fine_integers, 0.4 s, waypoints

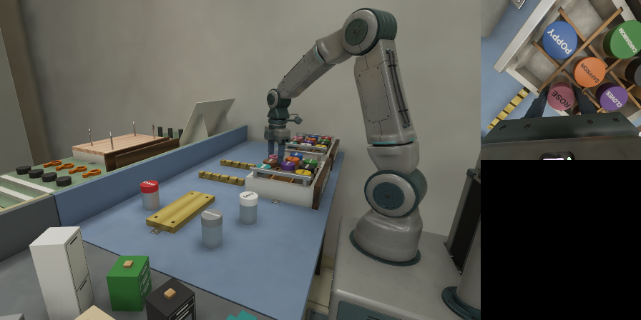R 428 -223 83, 0 0 -100, -75 66 0, 56. Base. Camera 181 673 363, 38 -87 -30, -91 -41 2
42814,-22330,8287,12980,-28594,-11,5574,0,0,0

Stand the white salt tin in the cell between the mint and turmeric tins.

42819,-22328,9876,12976,-28593,-23,6248,-5,-1,-2
